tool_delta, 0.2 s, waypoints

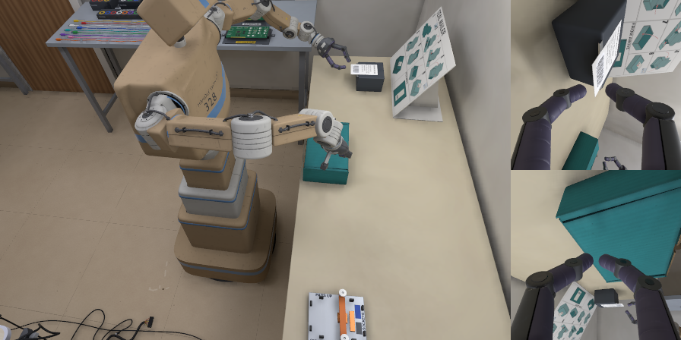R 203 887 767, 26 87 43, -85 0 52, 5, tips 0 -11 146, 0 11 147. L 326 931 1338, 71 37 -60, 42 -91 -7, 21, tips 0 19 146, 0 -19 147. Base. Camera 1822, -7 78 63, 100 9 0

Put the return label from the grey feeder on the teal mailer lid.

R500501500500500500499t500500500i500500499 L496502536501500499499i500500500 B500500500
